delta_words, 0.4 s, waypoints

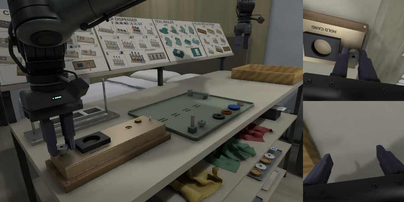R 494 49 1113, 0 100 0, -73 0 -69, 94. L -193 200 361, 0 100 0, -71 0 -71, 24. Base. Camera 271, -1 29 96, 100 3 0

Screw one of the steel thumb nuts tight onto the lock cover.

R left 1 L left 1 up 1 near 1 cw 51 close 9 B500500500
